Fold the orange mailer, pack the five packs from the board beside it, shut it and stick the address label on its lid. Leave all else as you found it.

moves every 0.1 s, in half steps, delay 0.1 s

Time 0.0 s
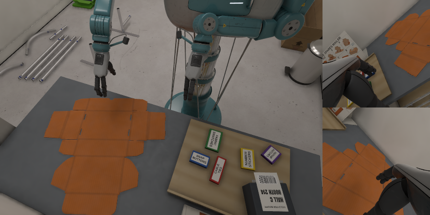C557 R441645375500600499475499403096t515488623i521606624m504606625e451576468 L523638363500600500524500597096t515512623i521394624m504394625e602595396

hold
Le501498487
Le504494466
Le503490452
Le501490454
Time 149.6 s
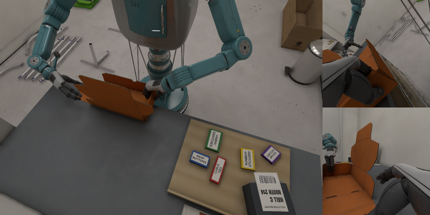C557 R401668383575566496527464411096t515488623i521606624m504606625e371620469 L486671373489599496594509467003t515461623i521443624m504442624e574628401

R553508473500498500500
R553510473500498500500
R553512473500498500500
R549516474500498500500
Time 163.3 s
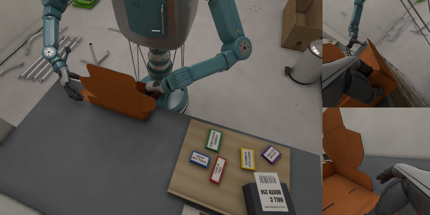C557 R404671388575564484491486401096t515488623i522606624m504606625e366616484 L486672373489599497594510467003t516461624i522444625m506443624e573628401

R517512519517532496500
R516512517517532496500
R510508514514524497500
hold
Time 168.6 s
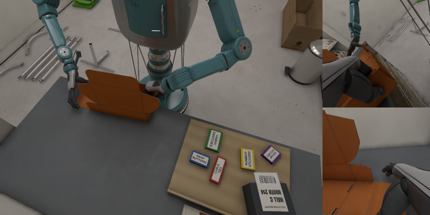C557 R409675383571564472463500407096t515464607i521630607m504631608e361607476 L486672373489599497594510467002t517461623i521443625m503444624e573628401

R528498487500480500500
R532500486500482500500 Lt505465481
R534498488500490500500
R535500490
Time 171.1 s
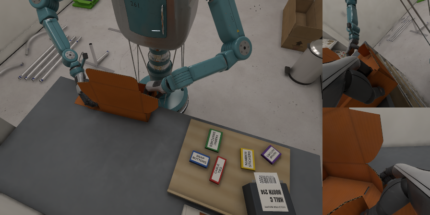C557 R421674379574564481475500403066t514509626i520593624m505587626e363607467 L486672373489599497594510467003t516461623i521444625m503444624e573628401

Rt502520497i500480499
R502502501t502508497i500493497m500504501
Rt500496499i501500498m500506503
Rt499487500i501501499m500504502
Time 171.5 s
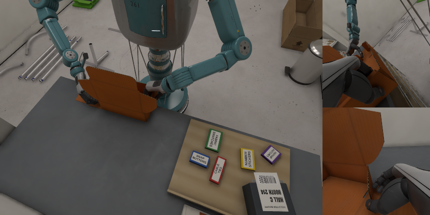C557 R421674380574564481475500403030t516529624i520574626m504575624e363607467 L486672373489599497594510467003t515461623i521444624m503443624e573628401

Rt499484501i501507500m500505501
Rt500483500i501514499m500510500
Rt500483500i501520499m500514500
R500500500i501517499m500511500 L500500500t503466481
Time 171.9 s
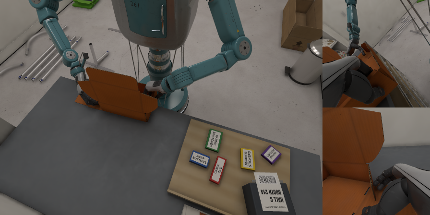C557 R422674380574564481475500403058t515511625i521585625m504584626e363607467 L486672373489599497594510467003t515461623i521444625m503443624e573628401

Ri501512499
hold
Ri500501500
Ri500495501
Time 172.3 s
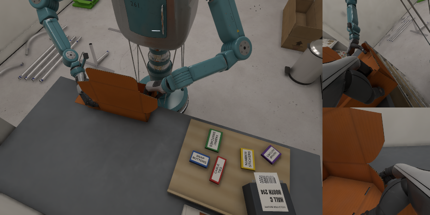C557 R422674380574564481475500403079t515502624i522600624m504592626e363607467 L486672373489599497594510467003t515461623i521444625m503443624e573628401

Ri499492501
Ri499493501
R503498503i499494501
R519492510500504500500i500496501
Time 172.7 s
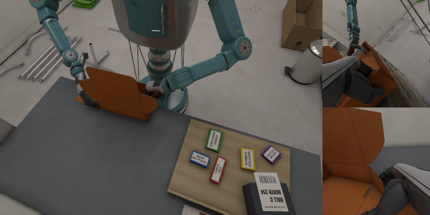C557 R422674380574564481475500403076t515501624i521594625m504592626e363607467 L486672373489599497594510467003t515461623i521444624m503443624e573628401

R533486517500510500500
R543488508
R550496496502502500500i501497500
R557502488i502495501
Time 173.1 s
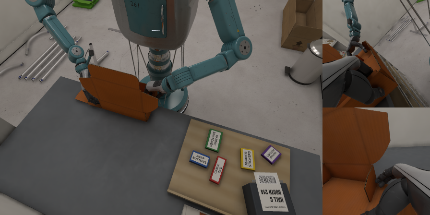C557 R428672381573564477470500405076t515501624i520593625m504592626e362602463 L487672373489599497594509467003t515462623i521444624m503444624e574628401

R554502485
R550500486
R540500486i501500500
R499500496
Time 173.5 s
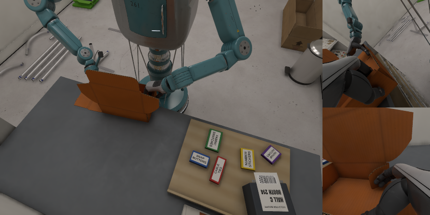C557 R439672379573564478470500404074t515501624i521589626m504592626e366602454 L486672373489599497594510468003t515462623i520444624m503444624e573628401

R455500509i501502499
R432498515i500503499
R428498517i500503499
R430498517i500503500
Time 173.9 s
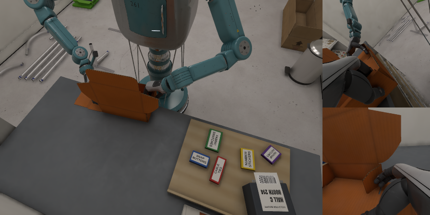C557 R430672380573564478470500404074t515501624i522590625m504592626e364601458 L486672373489599497594510468003t515462623i520444624m503444624e573628401

R431498519i499501500
R431498521
R435498520
R460498514 Lt502465481i499525486m502511495
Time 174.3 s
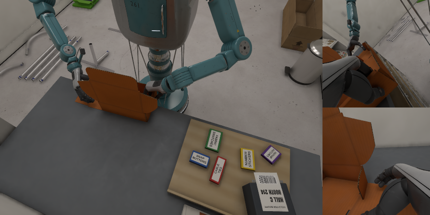C557 R413672385573564478470501404075t515501624i521592625m504592626e360604475 L486672373489599497594510467003t515462623i520444624m503444624e573628401

R487500505
L500500500
hold
R501500504
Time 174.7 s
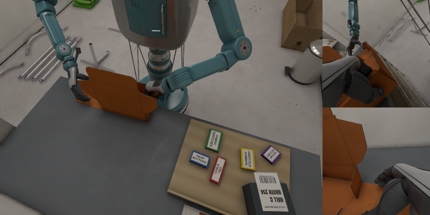C557 R411672385573564478471501404075t515501624i521592625m504592626e360605477 L486672373489599497594510467003t515462623i521444624m504443624e573628401

R506500525
R517502543
R533502535500502500500
R546502511
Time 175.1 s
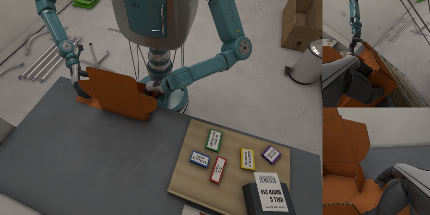C557 R414672391573564477470500405075t515501624i521592625m504592626e359604480 L486672373489599497594510467003t515462623i521444624m504443624e573628401

R551502488
R551502473
R546500462
R543500455
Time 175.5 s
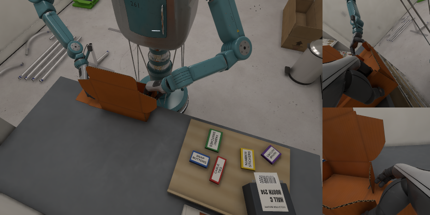C557 R424672388573564477470500405075t514501624i521592625m504592626e360601471 L486672373489599497594510467003t515462623i521444624m504443624e573628401

R545500458t501501500
R554502466e524508447
R562504475t503502500
R555504482
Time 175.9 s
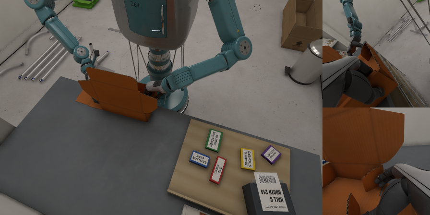C557 R434672380573564477470500405074t513502624i521591625m504592626e364602459 L486672373489599497594509468003t515462623i521444624m504444624e574628401

R508500498t503500500i501501500
R458498512
R431498521t501498500
R425498522
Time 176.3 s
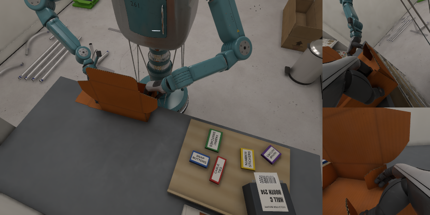C557 R433672381573564477470500405073t516503624i521591625m504592626e365602457 L486672373489599497594510468003t515462623i521444624m504444624e573628401

R427496522t499498500
R433498520t499499500
R456500513t499500500
R483500504
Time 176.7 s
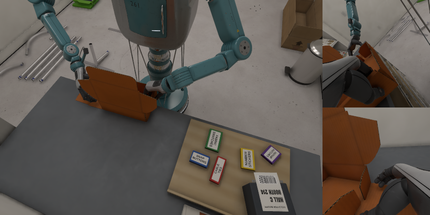C557 R418672385573564477470500405075t516501624i521592625m504592626e360602470 L486672373489599497594510467003t515462623i521444624m504443624e573628401

hold
hold
R502498501498500499500t499501500i500499500
R505486503494500493500t499506500i500494500m500495500
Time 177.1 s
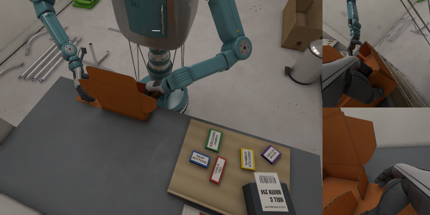C557 R418672385573564477470500405075t516502624i521592625m504592626e360602472 L486672373489599497594510467003t515462623i521444624m504443624e573628401

R505474505490500486500t500506500
R503468505486500485500t500505500i500494500m500495500
R502468508486500483500t500502500i500498500m500500499e534572572
R501466506483500481500t500511500i499492500m500496499
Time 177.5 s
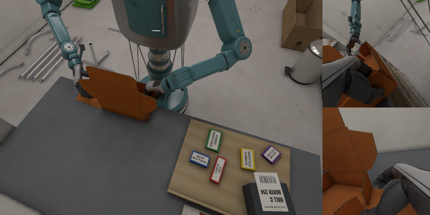C557 R419666386579555473470496405064t515507624i521585625m504587626e362610481 L486672373489599497594510467003t515462623i521444624m504443624e573628401

R505464505482502478500t500502500i500499500m500498500
R522464497477500475500t500508500i500495500m500496500
R542472488475498475500t500496500i500503500m500500501
R557488480482498478500
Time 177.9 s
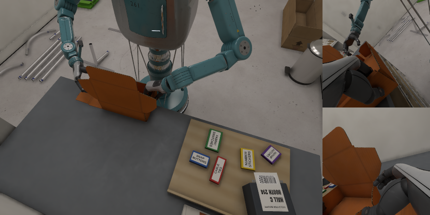C557 R422659386587537467469488406053t515514624i521581625m504584625e373625493 L486672373489599497594510467003t515462623i521444624m504443624e573628401

R562498477489498482500m500501500
R543502483t500498500
R517500494497500497500
hold
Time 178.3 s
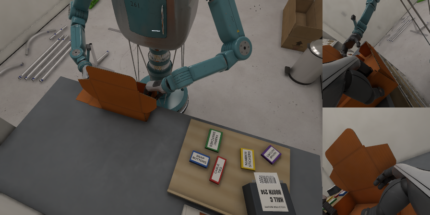C557 R433657383590526465469485406060t515509624i521584625m504585625e385636491 L486672373489599497594510467003t515462623i521444624m504443624e573628401

hold
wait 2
R498506500 Lt502471486i499521490m500510495
R498512500500502500500 Lt501476490i499517492m500508496
R500514500 Lt500480492i499515493m500506497
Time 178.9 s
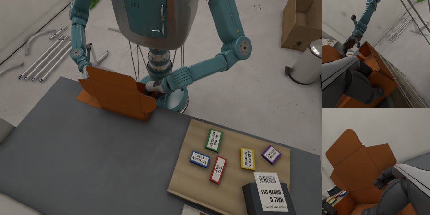C557 R433658383590526465468484406060t515509624i521584625m504585625e386637491 L486672373489599497594510467003t515462623i521444624m504443624e573628401

R502514501 Lt500482493i500514494m501505497
R500514502 Lt501484494i502513495m501505498
R500512500 Lt501485495i501512495m501504498
R500508500 Lt500486495i500510496
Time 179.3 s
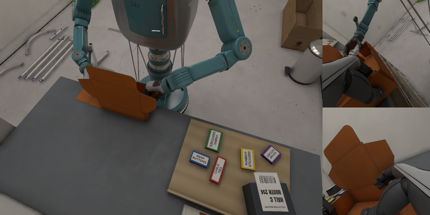C557 R433661383590525464468484407060t516509624i521584625m504585625e389638492 L486672373489599497594510467004t514462624i521444625m504443624e573628401

Rt497500500 Lt499487495i499509496
Rt496500500
Rt495499500 Lt499488496
Li499509497
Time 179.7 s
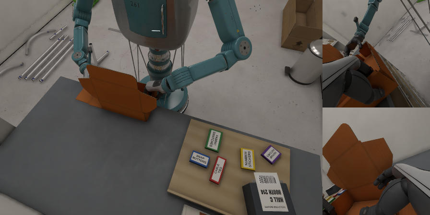C557 R432661383590526465468485407059t518510625i521584625m504585625e389639491 L486672373489599497594510467004t515463624i521444624m504443624e573628401

Rt494499499
Rt494499499
R500506502496502501500t493499499m499499500 Lt500488496
R500508502493502504500
R500510502491500504500
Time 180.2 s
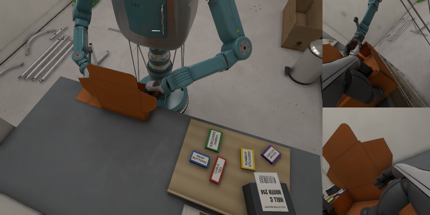C557 R432661383590525464467484407059t517510624i521584625m504585625e389639492 L486672373489599497594510467005t515463624i521444625m504443624e573628401

R500510502491500504500t492498499
R502510501t492496499
Rm500501500
Rt491494500
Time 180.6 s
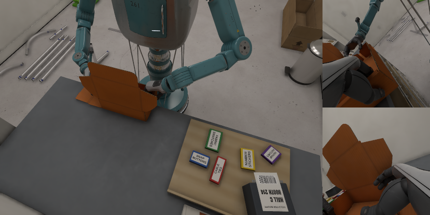C557 R432661383589525462467479408056t518512624i521584625m504583625e392641492 L486672373489599497594510467005t515463624i521444625m504443624e573628401

Rt490494500
Rm500502500
Rt489494499 Lm500503499
Lt501484494i499511495m500504498
Lt503472487i499519491m500509496
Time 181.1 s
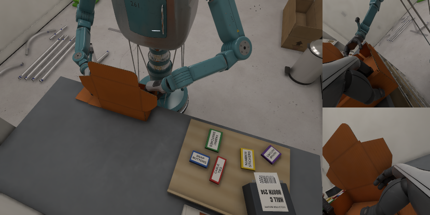C557 R432661383589525462467479408058t517511625i521584625m504584625e392641492 L486672373489599497594510467005t515463624i521444625m504443624e573628401

R500508502502500500500t489494498 Lt504464481i498524487m501512494
Rm499501500 Li500525486
R500508502502500500500t489494498 Lt506465481i501526486
R502508501502500500500 Lt505465481i499525486
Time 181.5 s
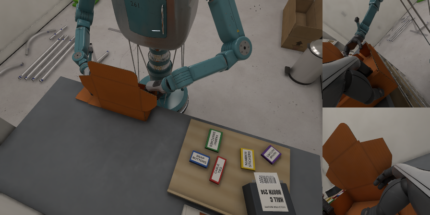C557 R432661383589525463467480408059t515510624i521584625m505584625e391640492 L486672373489599497594510467003t514462624i520444624m504443624e573628401

Li498524487m500512494
hold
Rt492494499m499501501
R503506503499500502500t497500499i500497500m499498500
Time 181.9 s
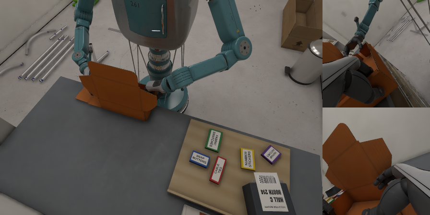C557 R432661383589525463467482407060t513510624i521584625m504584625e390640492 L486672373489599497594510467003t515462624i521444624m503443624e573628401

R507484504494496508500t500508500i500491500m500492500
R512460507487492515500t501512500i500488500m500488500
R513454503481488523500t502512501i500489500m500488500
R515468503479486526500t502509500i500495500m500495500e479486489
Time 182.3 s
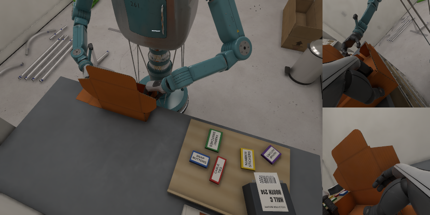C557 R434656384588531465472474408042t514518624i521574625m504575626e388638493 L486672373489599497594510467003t515462624i521444624m503443624e573628401

R515478503479484526500t501503500i500497500m500496500e485490487
R513480501480484528500t501505499i500496499m500497499
R513480501480486528500t502519495i500486497m500492498
R515480503480486528500t501503500i500498500m500498500
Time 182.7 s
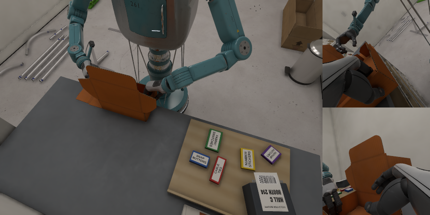C557 R437651384584545469492454412022t515529623i521565624m504568625e383635489 L486672373489599497594510467003t515462624i521444624m503443624e573628401

R515482503480484528500t500495501i500504501m500501501
R515480501479484526500
R515480501479484526500
R515482503480484528500
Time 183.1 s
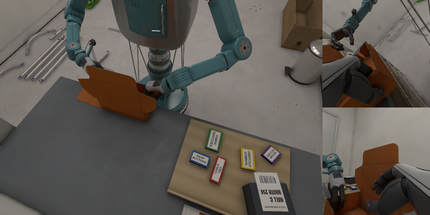C557 R439648385578555470509443419028t515526624i521569625m504569625e382634487 L486672373489599497594510467003t515462624i521444624m503443624e573628401

R520484497480486528500
R525488492482486527500
R535494483482484527500
R543500475480484528500e504496450
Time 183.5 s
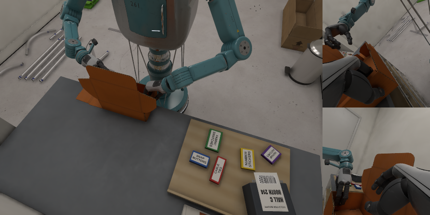C557 R444645383569566470530436430029t515525624i521569625m504569625e379632482 L486672373489599497594510467003t515462624i521444624m503443624e573628401

R548502470480486528500e509498444
R548504468480486528500e513498443
R548504468479484526500
R550504467479484526500
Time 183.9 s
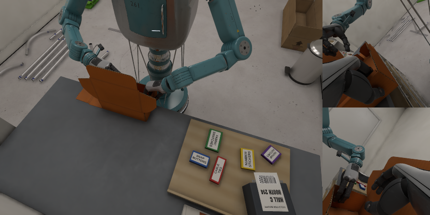C557 R454646377559574467551434444029t515525624i521569625m504569625e381631471 L486672373489599497594510467003t515462624i521444624m503443624e573628401

R555506464482486527500
R560508459483488525500
R568512451489492515500
R577518444
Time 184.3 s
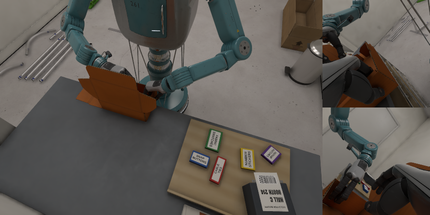C557 R468648367548579462568439459029t515525624i521569625m504569625e391631454 L486672373489599497594509467003t515462624i521444624m503443624e573628401

R583520445
R581522454
R553514473
hold
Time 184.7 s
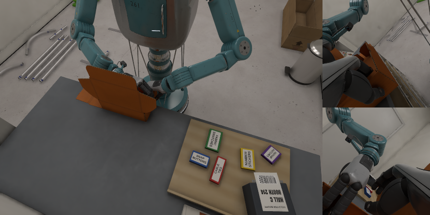C557 R483652358548579462568439460029t515525624i521569625m504569625e402632445 L486672373489599497594510467003t515462624i521444624m503443624e573628401

hold
hold
hold
hold
R500516502
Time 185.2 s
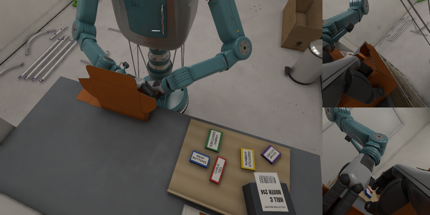C557 R483652358548579462568439460029t515525624i521569625m504569625e404632444 L486672373489599497594510467003t515462624i521444624m503443624e573628401

R502532501
R502534501
R500528500
R498524500t500495501
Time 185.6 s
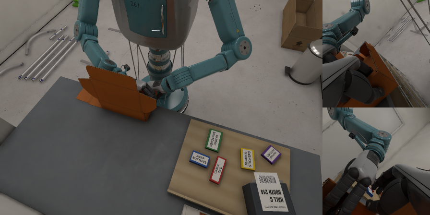C557 R484656358548578461568438460022t516532623i521569625m504569625e406634445 L486672373489599497594509467003t515462624i521444624m503443624e573628401

R500520500t499491502
Rt499487503
Rt498485503
Rt498483504 Lt504467483i498523488m501510495
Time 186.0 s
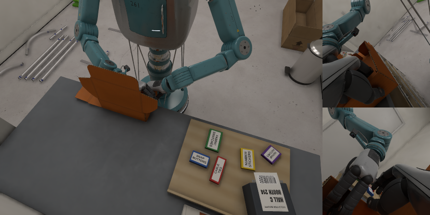C557 R484657358548579461568439460020t516534622i521569625m504569625e406634445 L486672373489599497594509467003t515462624i521445624m503443624e573628401

Rt498481504 L498502500t503473488i499518491m501508496
Rt498480503 Lt502479491i499515493m501506497
Rt498479502 L498504500t502482493i500513494m501505498
Rt498478502 Lt502484494i501512495m500504498
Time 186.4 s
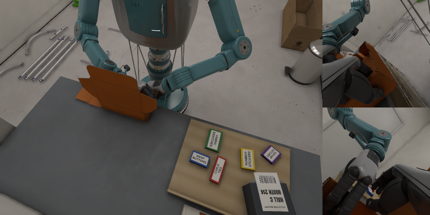C557 R484656358548579461568438460023t516531623i521569625m504569625e406634445 L486672373489599497594510467004t514462624i521444624m504443624e573628401

Rt498478502 L500504500500500500500t501486496i499510496
Rt498477502 Lt501488496i499509496m500504498
Rt498476502
Lt501489497i499509497m500503499
R498522500t498475501 Lt501485495i499511496m500505498
